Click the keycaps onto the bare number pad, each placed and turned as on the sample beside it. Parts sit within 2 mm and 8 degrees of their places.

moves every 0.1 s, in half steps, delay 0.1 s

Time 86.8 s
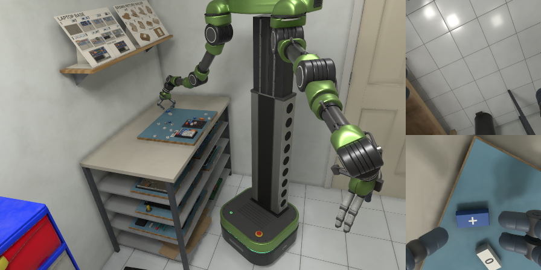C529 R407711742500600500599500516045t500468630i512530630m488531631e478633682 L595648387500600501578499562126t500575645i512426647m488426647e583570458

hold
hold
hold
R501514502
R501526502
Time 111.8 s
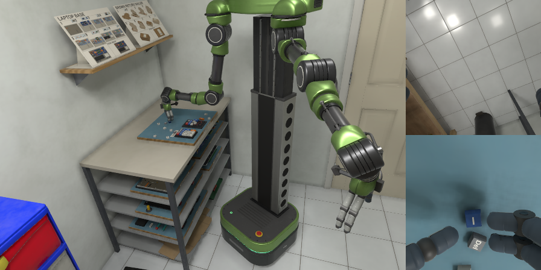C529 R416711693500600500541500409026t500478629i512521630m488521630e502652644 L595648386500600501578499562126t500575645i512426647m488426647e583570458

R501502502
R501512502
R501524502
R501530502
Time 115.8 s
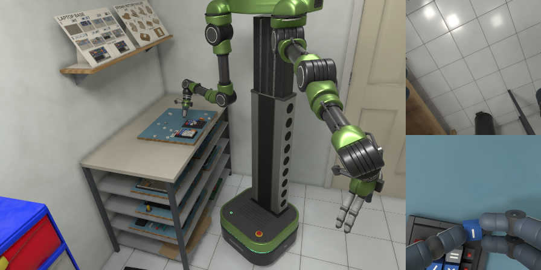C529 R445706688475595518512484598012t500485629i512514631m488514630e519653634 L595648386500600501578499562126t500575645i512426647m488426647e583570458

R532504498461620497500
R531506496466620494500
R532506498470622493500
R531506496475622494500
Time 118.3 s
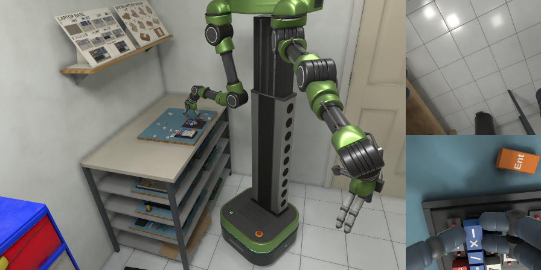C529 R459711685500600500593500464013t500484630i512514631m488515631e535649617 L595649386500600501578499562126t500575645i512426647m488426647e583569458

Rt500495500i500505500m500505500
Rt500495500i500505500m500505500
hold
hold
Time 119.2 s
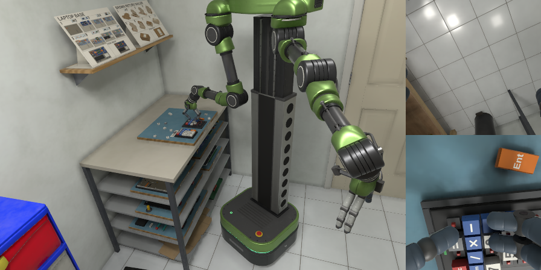C529 R460711685501600500593499464026t500478630i512521631m488521631e535649617 L595649386500600501578499562126t500575645i512426647m488426647e583569458

R527490496491500478500
R524500495493500481500
R516508497
R506518499
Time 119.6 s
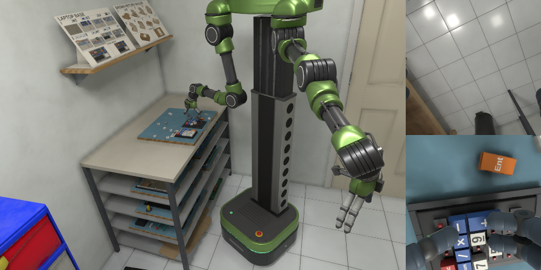C529 R463709684512599496593488464026t500478630i512521631m488521631e533650619 L595649386500600501578499562126t500575645i512426647m488426647e583569458

R503524501
R501530502
R503536501
R504534500t500497503
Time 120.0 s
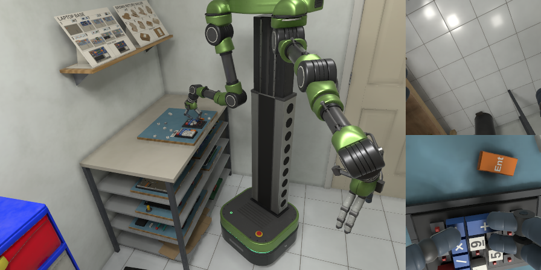C529 R463711684512599496593487464023t500481627i512521631m488521631e533650620 L595649386500600501578499562126t500575645i512426647m488426647e583569458

R506526499
R508508498t500493507
R508490498
R504480500496496497500t500492508
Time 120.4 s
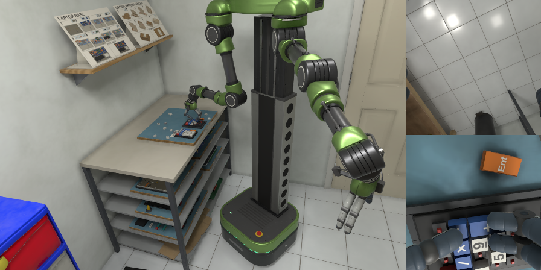C529 R463712684511599496593488464022t500481626i512521631m488521631e533650620 L595649386500600501578499563126t500575645i512426647m488426647e583569458

R494478501496490497500t500492507
R473482504500474500500
R452488506501454502500t500498501
R428494508500430504500t500503497
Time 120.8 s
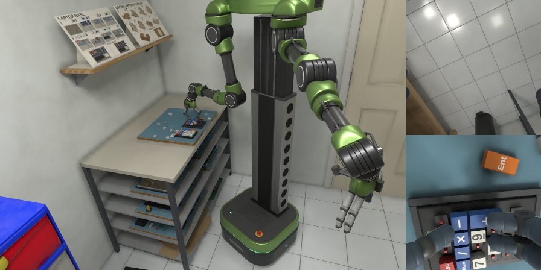C529 R460709684513599497596487475030t500473634i512521631m488521631e531651622 L595648386500600501578499562126t500575645i512426647m488426647e583569458

R410498511499412507500t500504496
R397500513499400507500
R391500513498396510500
R388500512495394509500
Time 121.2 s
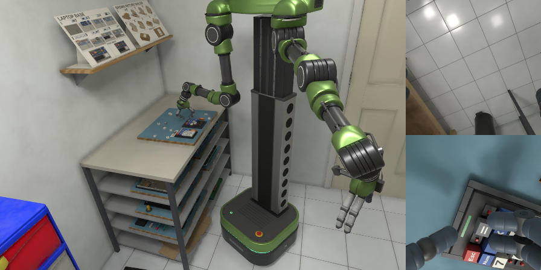C529 R447708686511599502598489518026t500477630i512521631m488521631e525652630 L595649386500600501578499562126t500575645i512426647m488426647e583569458

R388498512495394509500
R388498512493394508500
R391498513493394508500
R391498513492394506500
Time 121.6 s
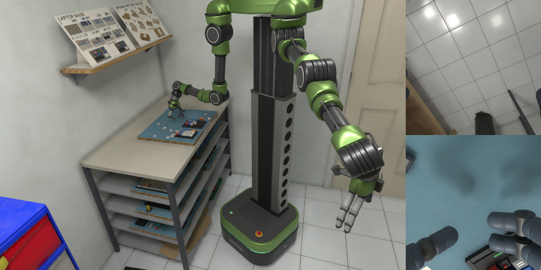C529 R430709687505600504572494569026t500477630i512521631m488521631e510653643 L595648386500600501578499562126t500575645i512426647m488426647e583570458

R393500512492396506500
R403510512491408504500
R422518509493424504500
R450518507495452503500
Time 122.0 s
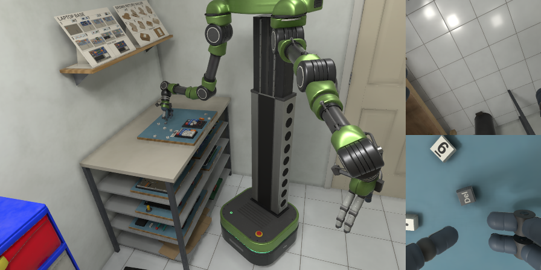C529 R413709689501600501526499597026t500477630i512521631m488521631e490648656 L595648387500600501578499562126t500575645i512426647m488426647e583570458

R475510503498474501500
hold
hold
hold
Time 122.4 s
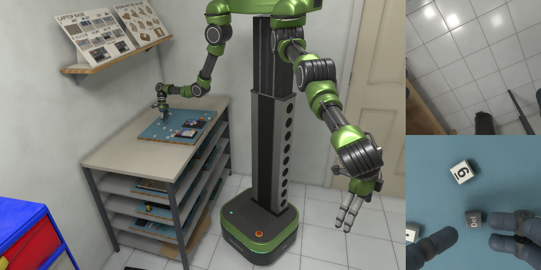C529 R408711690500600500510500600026t500477630i512521631m488521631e481644660 L595648387500600501578499562126t500575645i512426647m488426647e583570458

hold
R502514504
R504524503
R504532503
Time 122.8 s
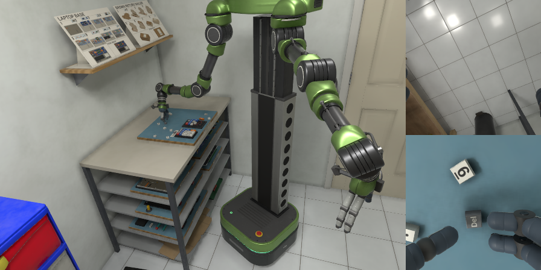C529 R409712690500600500510500600026t500477630i512521631m488521631e481644660 L595648387500600501578499562126t500575645i512426647m488426647e583570458

R504528503t500504500i500496500m500496500
R501522502t500505500i500495500m500495500
R501514502t500505500i500495500m500495500
R501508502t500505500i500495500m500495500
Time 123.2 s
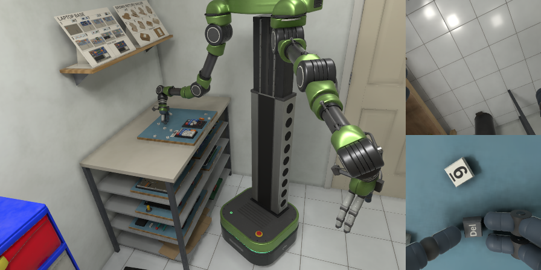C529 R409716690500600500510500600019t500481630i512517631m488518631e481644661 L595648387500600501578499562126t500575645i512426647m488426647e583570458

Rt500505500i500495500m500495500
R501500502t500502499i500498499m500499499
R501496502t500503498i500498499m500498499
R501492502
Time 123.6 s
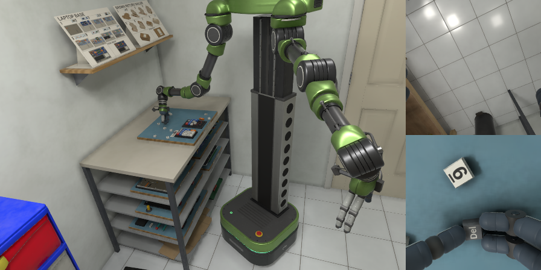C529 R409717690500600500510500600013t500484630i512514631m488514631e481644661 L595648387500600501578499562126t500575645i512426647m488426647e583570458

R501484502t500503498i500497499m500497499
R505468502500504500500t500503499
R510452502500510500500
R525452501498526501500
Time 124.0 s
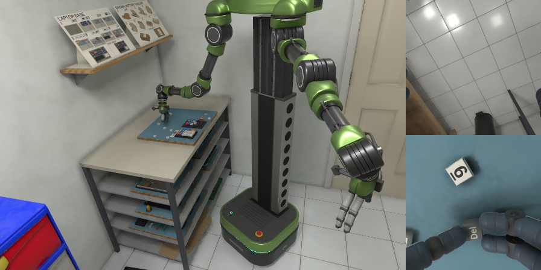C529 R409714690500600500511500599012t500485629i512514631m488514630e481644661 L595648387500600501578499562126t500575645i512426647m488426647e583570458

R542460499498544501500
R562476499500568500500
R577488498500586500500
R588496497500600500500
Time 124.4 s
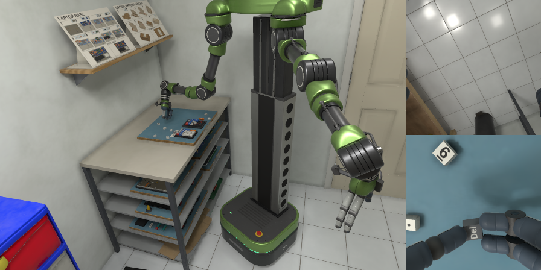C529 R415708690500600500535500594012t500485629i512514631m488514631e489648657 L595648387500600501578499562126t500575645i512426647m488426647e583569458

R592498497498604501500
R594500496498606501500
R594500496500606500500
R594500496500606500500
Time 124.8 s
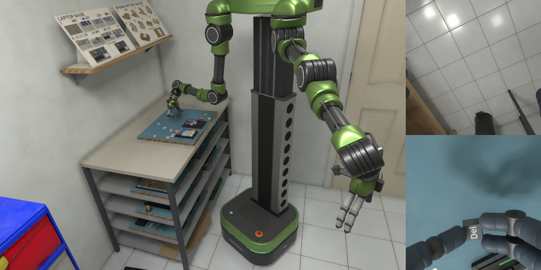C529 R430708689500600500580500560012t500485629i512514631m488514631e507653645 L595648386500600501578499562126t500575645i512426647m488426647e583570458

R592500497500606500500
R592500497500606500500
R590502498500604500500
R580506499500592500500
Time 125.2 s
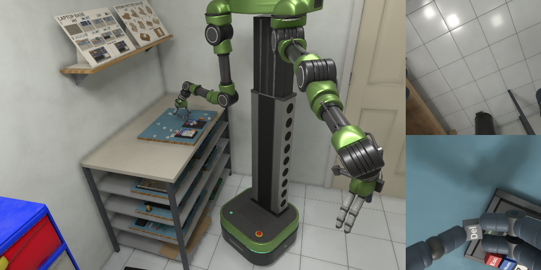C529 R445708688500600500600500506012t500485629i512514631m488514631e522653631 L595649386500600501578499562126t500575645i512426647m488426647e583570458

R564510500500574500500
R541510502500548500500
R521506501500526500500
hold
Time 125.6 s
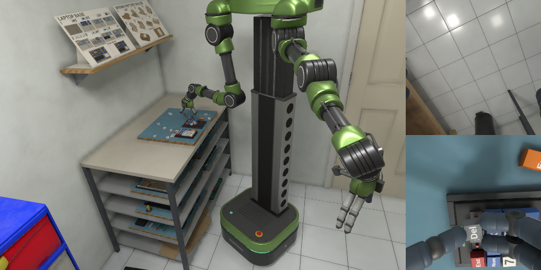C529 R454709687500600500595500467011t500485629i512514631m488514631e531651622 L595649386500600501578499562126t500575645i512426647m488426647e583569458

hold
hold
hold
R501506502500502500500
R502510499500506500500
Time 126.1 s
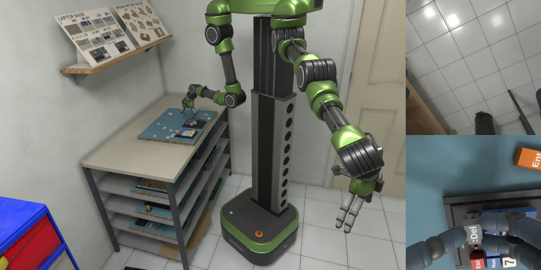C529 R455709687500600500594500465011t500485629i512514631m488514631e532650621 L595649386500600501578499562126t500575645i512426647m488426647e583569458

R502514499
R501512502
R501510502
Rt500501500i500498499
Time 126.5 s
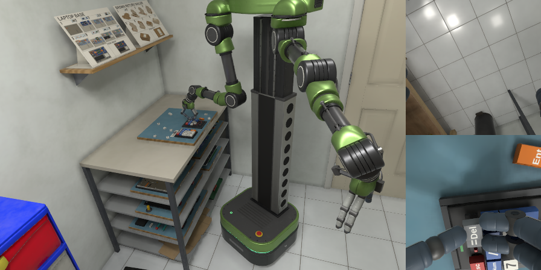C529 R455711687500600500593500462011t500485629i512514631m488514631e533650621 L595649386500600501578499562126t500575645i512426647m488426647e583569458

Ri500499500m500499500
Rt500499500i500501500m500501500
Rt500498500i500502500m500503500
Rt500496500i500504500m500504500
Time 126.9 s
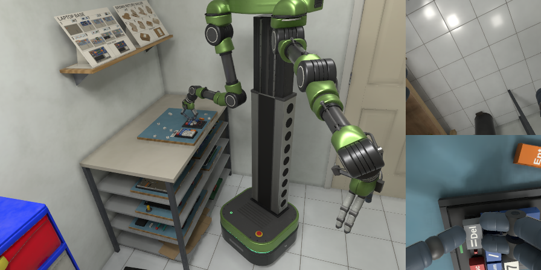C529 R455711687500600500593500462014t500484629i512515631m488515631e533650621 L595649386500600501578499562126t500575645i512426647m488426647e583569458

Rt500495500i500505500m500505500
Rt500495500i500505500m500505500
hold
hold
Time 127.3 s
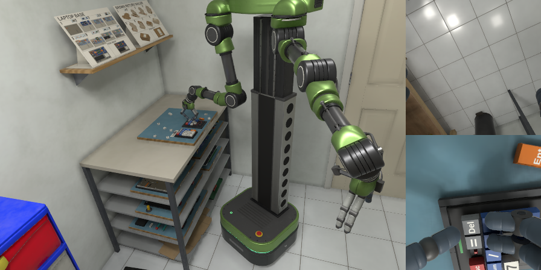C529 R455711687500600500593500462024t500479629i512519631m488520631e533650621 L595649386500600501578499562126t500575645i512426647m488426647e583569458

hold
R500500504499500498500
R502494504497500495500
R504488505497500488500
R517488498493500481500
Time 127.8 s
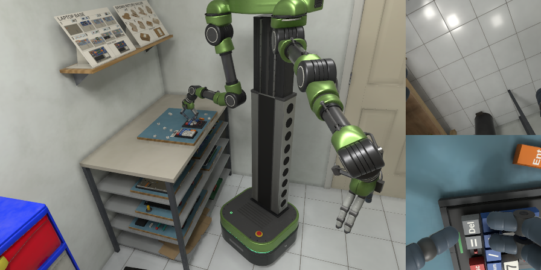C529 R455711687501600499593499462026t500478629i512521631m488521631e532650621 L595649386500600501578499562126t500575645i512426647m488426647e583569458

R526492494491500478500
R525500492491500482500
R516506497
R507516501497500495500
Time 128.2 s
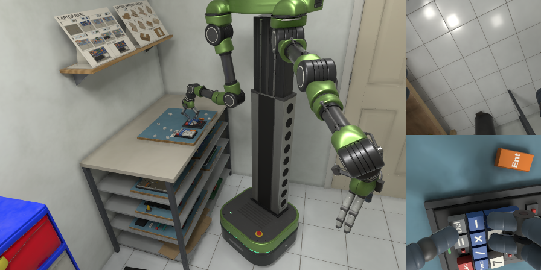C529 R459710686511599495592488463026t500478629i512521631m488521631e531651623 L595648386500600501578499562126t500575645i512426647m488426647e583569458

R504524503
R501530502
R503536501
R504534500t500497503
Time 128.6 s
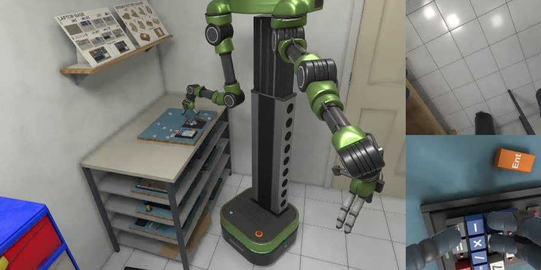C529 R458712686512599496592488463022t500482626i512521631m488521631e530651624 L595649386500600501578499563126t500575645i512426647m488426647e583569458

R506526499t500495505
R508508498t500493507
R508486498t500492508i500501500
R508464498t500491508
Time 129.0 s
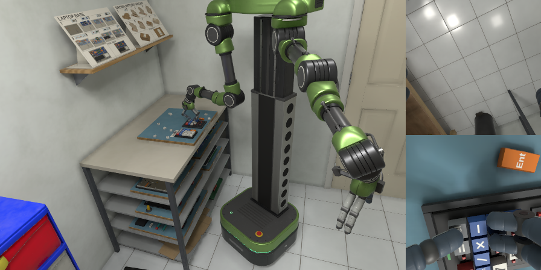C529 R458712686511599496592488463022t500482626i512521631m488521631e530651624 L595649386500600501578499563126t500575645i512426647m488426647e583569458

R504450500t500492507
R501454502t500496503
R501470502t500502498
Rt500504496
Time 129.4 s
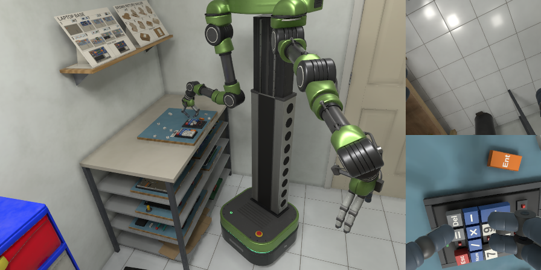C529 R459705686513599495592486463030t500474633i512521631m488521631e531651623 L595648386500600501578499562126t500575645i512426647m488426647e583569458

hold
hold
hold
hold
R501490502e500490500 L500486504e500492500
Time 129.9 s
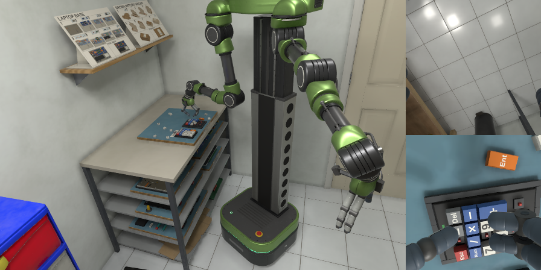C529 R459704686513599495592486463026t500478629i512521631m488521631e531651623 L595648386500600501578499562126t500575645i512426647m488426647e583569458

R501474502e500472500 L500470504e500476500
R501456502e500456500 L500452504e500456500
R502448504e500446500 L501444506e500448500
R500452504e500448500 L501448506e500454500
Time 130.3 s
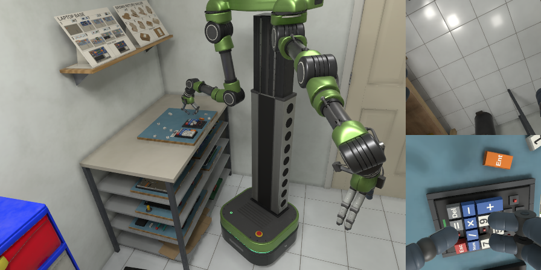C529 R459699685513599495592486463026t500478629i512521631m488521631e531646623 L595643386500600501578499562126t500575645i512426647m488426647e583564458

R500466504e500464500 L501462506e500470500
hold
hold
hold
